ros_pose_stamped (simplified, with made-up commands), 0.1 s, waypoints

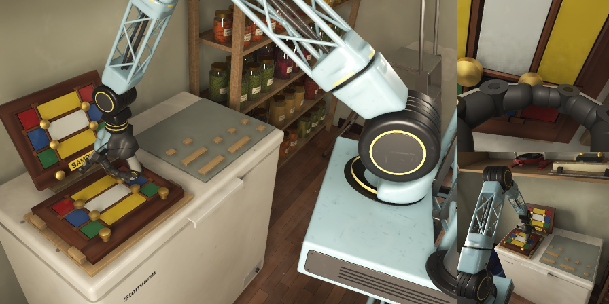R 746 -28 903, 10 0 -100, 99 -3 10, 0, tips 0 -12 154, 30 109 170, 0 7 156, -30 104 172. Base. Camera 141 690 1649, 28 -76 -58, -93 -37 4
pose: {position: {x: 0.7465, y: -0.0275, z: 0.9032}, orientation: {x: 0.716, y: 0.697, z: 0.035, w: 0.035}}
gripper: {position: 0.0000}
thumb: {thumb_x: 0.0000, thumb_y: -0.0117, thumb_z: 0.1536}
index: {index_x: 0.0303, index_y: 0.1091, index_z: 0.1696}
middle: {middle_x: 0.0000, middle_y: 0.0069, middle_z: 0.1562}
ring: {ring_x: -0.0303, ring_y: 0.1036, ring_z: 0.1718}
base: {forward: 0.0000, left: 0.0000, turn_left: 0.000}

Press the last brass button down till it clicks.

pose: {position: {x: 0.7465, y: -0.0275, z: 0.8986}, orientation: {x: 0.713, y: 0.700, z: 0.038, w: 0.032}}
thumb: {thumb_x: 0.0000, thumb_y: -0.0079, thumb_z: 0.1548}
index: {index_x: 0.0303, index_y: 0.1090, index_z: 0.1694}
middle: {middle_x: 0.0000, middle_y: -0.0021, middle_z: 0.1547}
ring: {ring_x: -0.0303, ring_y: 0.0962, ring_z: 0.1752}
base: {forward: -0.0004, left: 0.0000, turn_left: 0.000}
